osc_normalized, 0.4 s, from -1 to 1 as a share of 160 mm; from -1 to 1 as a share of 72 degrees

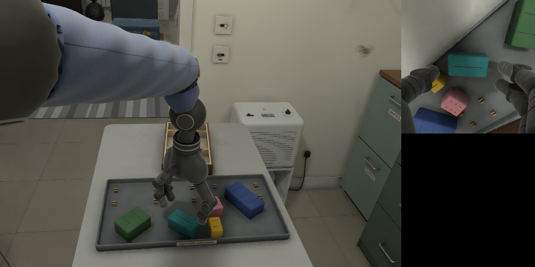R 753 -248 88, 0 -1 -100, -60 80 -1, 87, tips 0 -56 177, 15 54 178, -15 54 178. Base. Camera 574 -820 677, 29 80 -53, 95 -31 6

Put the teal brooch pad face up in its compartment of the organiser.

[0.001, -0.005, -0.107, 0.000, 0.000, 0.000, -0.15, 0.000, 0.000, 0.000, 0.000, 0.000, 0.000, 0.000, 0.000, 0.000, 0.000, 0.000, 0.000]
